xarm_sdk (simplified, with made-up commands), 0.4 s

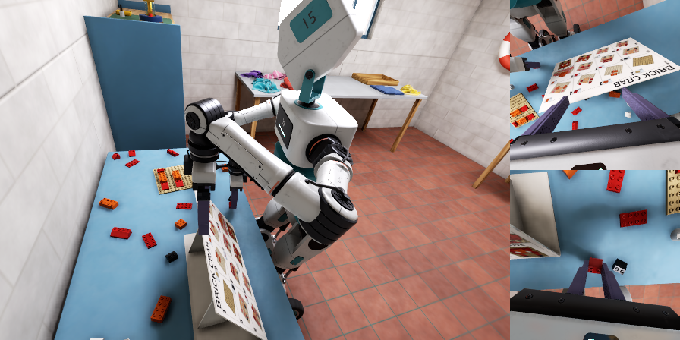R 308 41 808, 0 0 -100, -3 -100 0, 30. L 420 339 1070, 0 0 -100, 0 100 0, 128. Base. Camera 407 799 1533, -18 -80 -58, -98 14 12
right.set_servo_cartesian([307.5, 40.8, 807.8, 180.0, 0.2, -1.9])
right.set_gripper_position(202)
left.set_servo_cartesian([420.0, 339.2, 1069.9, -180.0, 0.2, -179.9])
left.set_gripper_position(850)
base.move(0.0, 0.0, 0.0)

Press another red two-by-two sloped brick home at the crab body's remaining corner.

right.set_servo_cartesian([364.3, -16.4, 840.3, 179.7, 0.3, -14.4])
right.set_gripper_position(0)
left.set_servo_cartesian([420.0, 339.0, 1069.9, -180.0, 0.2, -179.9])
